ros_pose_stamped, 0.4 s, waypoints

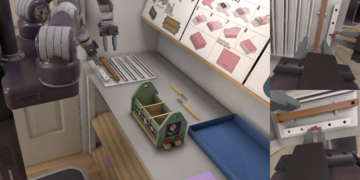R 374 295 75, 43 -3 -90, -7 -100 0, 17. L 464 317 130, -2 -34 -94, -100 6 0, 41. Base. Camera -104 -937 734, 43 73 -53, 88 -47 7
right_pose: {position: {x: 0.3737, y: 0.2953, z: 0.0747}, orientation: {x: 0.974, y: -0.032, z: 0.223, w: 0.008}}
right_gripper: {position: 0.0170}
left_pose: {position: {x: 0.4640, y: 0.3174, z: 0.1298}, orientation: {x: 0.674, y: -0.717, z: 0.119, w: 0.128}}
left_gripper: {position: 0.0410}
base: {forward: 0.0000, left: 0.0000, turn_left: 0.000}

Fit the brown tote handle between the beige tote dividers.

right_pose: {position: {x: 0.3702, y: 0.2564, z: 0.0772}, orientation: {x: 0.975, y: -0.022, z: 0.223, w: 0.005}}
right_gripper: {position: 0.0000}
left_pose: {position: {x: 0.4530, y: 0.3181, z: 0.0907}, orientation: {x: 0.674, y: -0.718, z: 0.119, w: 0.127}}
base: {forward: 0.0001, left: 0.0002, turn_left: 0.000}
